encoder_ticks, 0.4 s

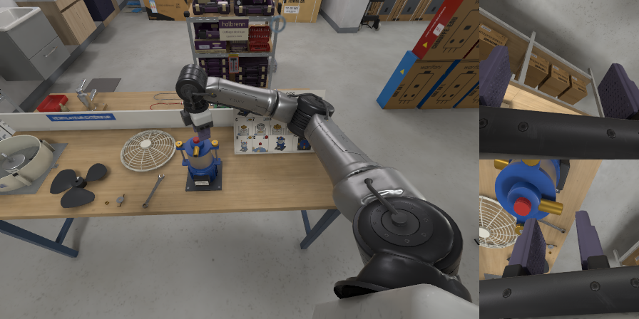R joints 58 60 -47 94 -105 105 150, 526 -432 332, 1 0 -100, -83 55 -1, 34. L joints 125 30 -109 76 -60 96 9, 580 193 589, 1 -2 -100, -56 -83 1, 94. Torso joints 460. Base. Head -62 52. Camera 195 -66 802, 29 -54 -79, -88 -47 0
2711,2726,1514,3120,851,3246,3756,34,3474,2387,804,2911,1363,3136,2149,94,460,0,0,2048,1340,2642

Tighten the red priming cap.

2672,2812,1522,3302,926,3234,3874,34,3475,2386,804,2909,1363,3137,2149,94,460,0,0,2048,1340,2642
